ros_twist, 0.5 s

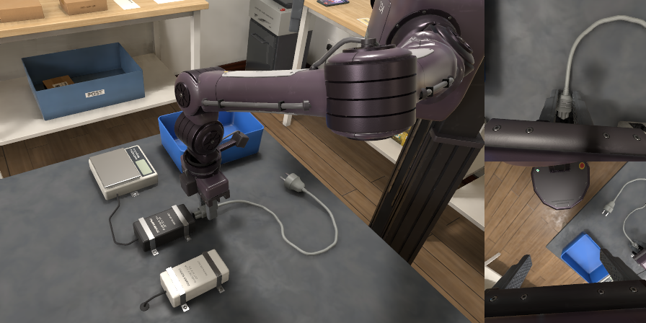R 307 16 1128, 0 0 -100, 0 100 0, 110. L 425 329 821, -8 -7 -99, -66 75 0, 22. Camera 317 874 1428, 7 -76 -65, -99 -15 8

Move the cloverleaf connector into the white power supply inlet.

right_twist: {linear: {x: 0.000, y: 0.000, z: 0.000}, angular: {x: 0.00, y: 0.00, z: 0.00}}
right_gripper: {position: 0.110}
left_twist: {linear: {x: -0.056, y: 0.044, z: 0.041}, angular: {x: 0.00, y: 0.00, z: 0.00}}
left_gripper: {position: 0.000}
